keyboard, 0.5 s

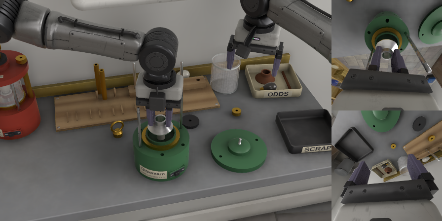R 204 596 860, 0 100 0, -96 0 28, 94. L -15 648 733, 0 100 0, 99 0 -12, 27. Base. Camera 786, 0 65 76, 100 0 0

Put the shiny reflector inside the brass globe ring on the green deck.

L> d1 f12 w1 x6
